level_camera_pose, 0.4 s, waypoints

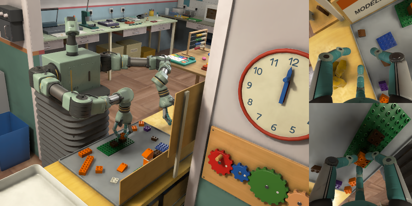R -102 865 1360, 0 100 0, -79 0 61, 25, tips 0 -16 143, 20 10 145, -21 9 145. L 169 790 1423, 39 88 -27, -56 -1 -83, 56, tips 0 36 146, 31 -18 146, -31 -18 147. Base. Camera 1723, 4 44 90, 100 -8 0
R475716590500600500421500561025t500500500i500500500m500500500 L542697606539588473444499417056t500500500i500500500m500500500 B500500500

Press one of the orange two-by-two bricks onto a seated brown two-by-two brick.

R474715590501600501422500562010t500507497i475494488m524494488
